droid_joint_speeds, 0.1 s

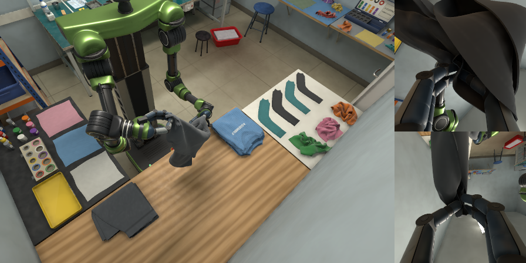R joints 20 56 110 66 -95 -117, 588 -167 1508, 3 95 -30, -100 2 -6, 0, tips 0 -6 142, 12 10 146, -12 10 146. L joints 1 -6 111 131 -49 121, 509 29 1193, 23 -96 17, 54 27 80, 0, tips 0 3 141, 12 -10 145, -12 -9 145. Torso joints 687. Base. Camera 982 -423 2160, -37 39 -84, 65 76 7

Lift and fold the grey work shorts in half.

[0.05, -0.16, 0.05, -0.12, 0.08, -0.07, 1.00, 0.000, 0.000, 0.000, 0.000, 0.000, 0.000, 0.000, 0.000, 0.000, 0.10, 0.00, 0.21, -0.03, 0.02, -0.37, 1.00, 0.000, 0.000, 0.000, 0.000, 0.000, 0.000, 0.000, 0.000, 0.000, 0.000, 0.000, 0.000, 0.00]
